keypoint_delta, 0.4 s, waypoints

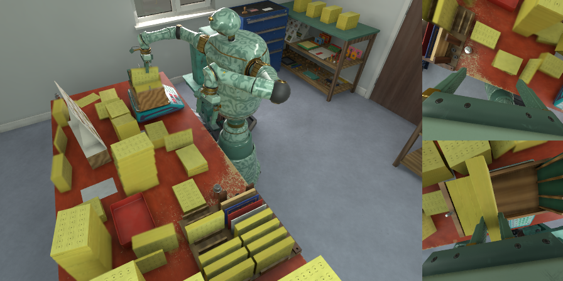R -472 821 1607, -14 99 -5, -40 -1 92, 24. L -57 743 974, -20 97 -15, -60 0 80, 110. Base. Camera 1156, -3 68 73, 100 4 0

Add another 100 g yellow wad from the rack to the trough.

R507553502496500505500500497 L500500499 B500500500
